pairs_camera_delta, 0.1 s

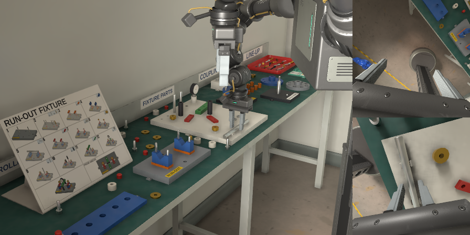R 243 34 1992, 0 93 37, -83 -20 52, 32. L 110 -106 1194, 0 93 37, 2 -37 93, 110. Base. Camera 781, 0 -93 -37

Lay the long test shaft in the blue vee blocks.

R: position x=+0 y=+4 z=+2 rotation rx=+0.0 ry=+0.0 rz=+0.2 | L: position x=+0 y=+0 z=+0 rotation rx=+0.0 ry=+0.0 rz=+0.0 | base forward=+0 left=+0 turn_left=+0.0
